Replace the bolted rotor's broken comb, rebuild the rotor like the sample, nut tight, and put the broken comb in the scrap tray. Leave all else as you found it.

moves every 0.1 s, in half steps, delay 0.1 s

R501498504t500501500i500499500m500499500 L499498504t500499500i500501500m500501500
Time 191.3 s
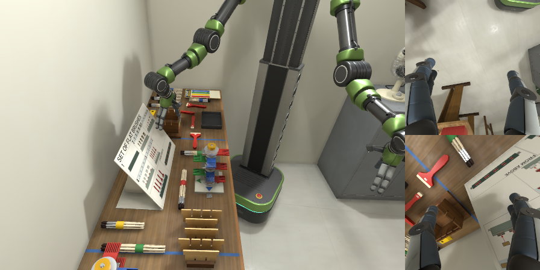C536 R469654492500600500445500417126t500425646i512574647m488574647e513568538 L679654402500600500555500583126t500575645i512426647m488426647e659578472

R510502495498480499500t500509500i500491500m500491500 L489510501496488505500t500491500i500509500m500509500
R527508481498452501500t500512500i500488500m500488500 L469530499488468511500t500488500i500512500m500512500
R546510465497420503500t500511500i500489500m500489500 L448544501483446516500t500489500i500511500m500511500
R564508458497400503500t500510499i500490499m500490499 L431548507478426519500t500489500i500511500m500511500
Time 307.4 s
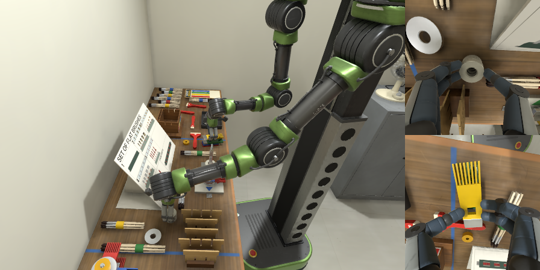C536 R524685503500600500524500403025t500479629i512521631m488521631e609627517 L481690385500600500508500600038t500528645i512473647m488473646e560610388

R495386396498438501500
R495378384498432501500
R496374378498428501500
R496374374498426501500
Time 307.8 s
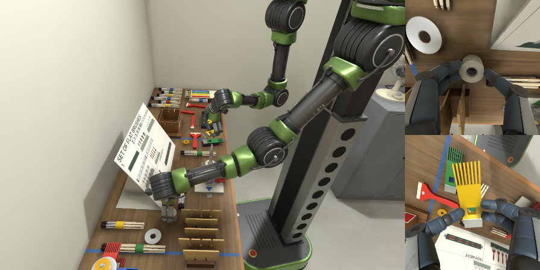C536 R523666486499600499557500418025t500479629i512521631m488521631e605627519 L481690385500600500508500600038t500528645i512473647m488473646e560610388

R496378372496424501500
R497386370496424499500
R497396370498426499500
R496416372500428500500
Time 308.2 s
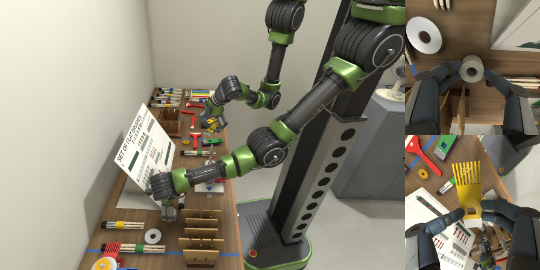C536 R522646464499600498587499450025t500479629i512521631m488521631e594628512 L481690385500600500508500600038t500528645i512473647m488473646e560610388

R496442374500430500500
R496478380502436501500
R497504391504446501500
R499514427504466501500
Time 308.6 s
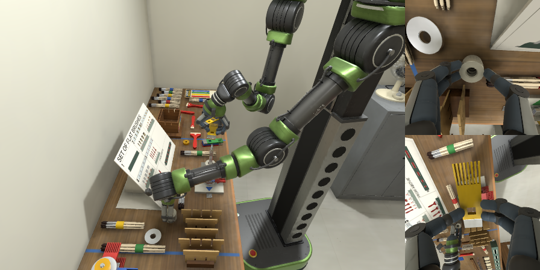C536 R521638442500600499599500488025t500479629i512521631m488521631e584628500 L481690385500600500508500600038t500528645i512473647m488473646e560610388

R501510463500482500500
hold
hold
hold
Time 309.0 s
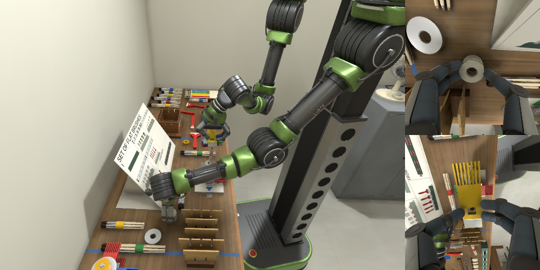C536 R520639435500600500600500500025t500479629i512521631m488521631e581627496 L481690385500600500508500600038t500528645i512473647m488473646e560610388

hold
R502502494500502500500
R501506488
R501512488
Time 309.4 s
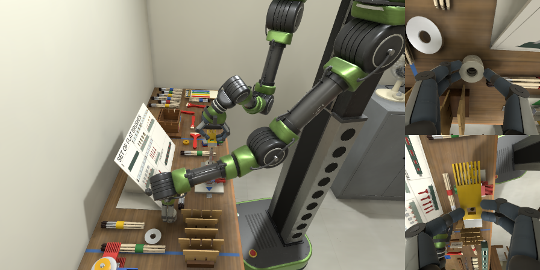C536 R520640434500600500600500499025t500479629i512521631m488521631e581627496 L481690385500600500508500600038t500528645i512473647m488473646e560610388

R502514494
R502522501
R503528503
R503532503
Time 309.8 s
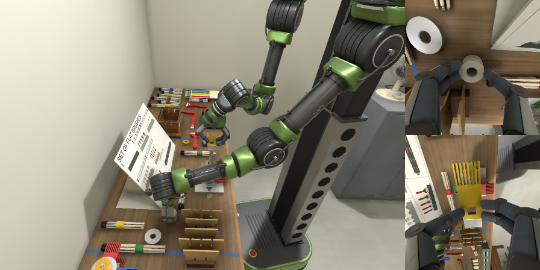C536 R520643433500600500600500499025t500479629i512521631m488521631e582627495 L481690385500600500508500600038t500528645i512473647m488473646e560610388

R501532502
R502526501
R502522501
R502518501
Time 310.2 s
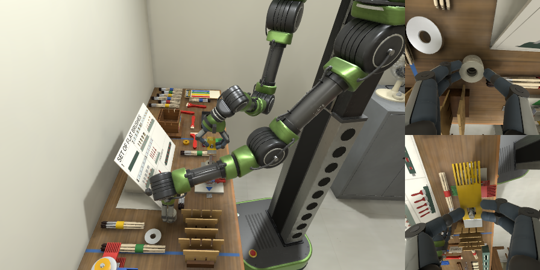C536 R520648433500600500600500499025t500479629i512521631m488521631e583627498 L481690385500600500508500600038t500528645i512473647m488473646e560610388

R501522502
R501538502
R501558502
R503564503
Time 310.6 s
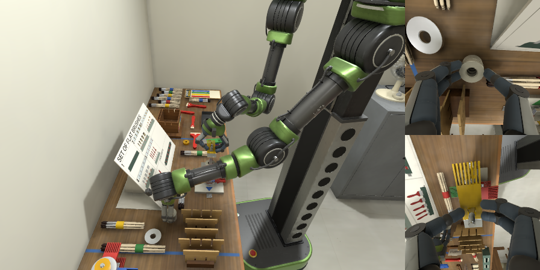C536 R520653433500600500600500499025t500479629i512521631m488521631e584627499 L481690385500600500508500600038t500528645i512473647m488473646e560610388

R503560503
R503544503
R501532502t500509495i500494497m500494497
R501518502t500503499i500498499m500498499
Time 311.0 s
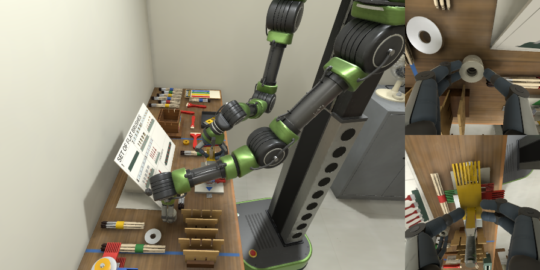C536 R521663433500600500600500499025t500479629i512521631m488521631e586628502 L481690385500600500508500600038t500528645i512473647m488473646e560610388

R501510502t500499500i500501500m500501500
Rt500497500i500502500m500502500
Rt500496500i500504500m500504500
Rt500491500i500509500m500509500
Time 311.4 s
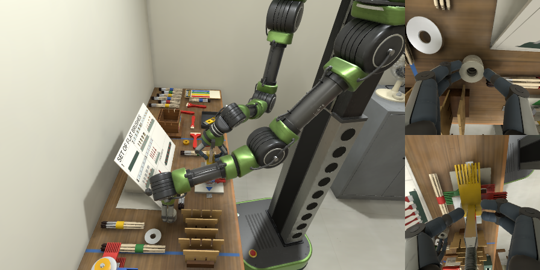C536 R520665433500600500600500499028t500477629i512522631m488522631e586628502 L481690385500600500508500600038t500528645i512473647m488473646e560610388

hold
hold
Rt500498501
hold
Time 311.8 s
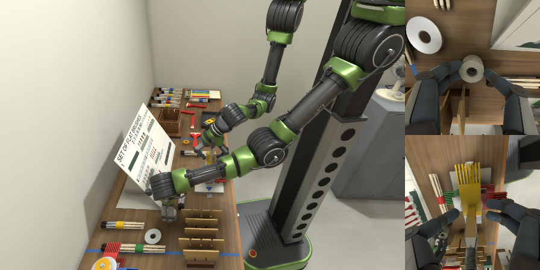C536 R520665433500600500600500499044t500469629i512530631m488530631e586628502 L481690385500600500508500600038t500528645i512473647m488473646e560610388

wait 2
R502494501 L502492501
R502490501 L502488501
R502482501 L502478501
R502476507500504500500 L502466501500498500500
R503468532500520500500 L496432501502490501500
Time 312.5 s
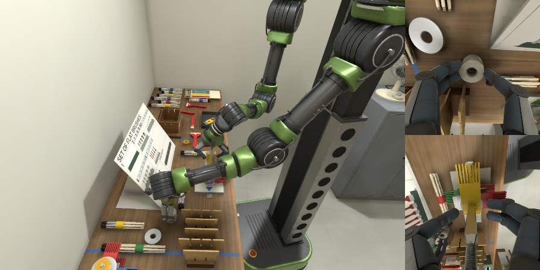C536 R520664433500600500600500499044t500469630i512530631m488530631e586628502 L481689385500600500508500600038t500528645i512473647m488473646e560610388

R504466566500538500500 L493398504503480503500
R507484602500558500500 L502374521503474503500
R510508630500572500500 L519370543502470501500
R510532649502582501500 L541374566500470500500
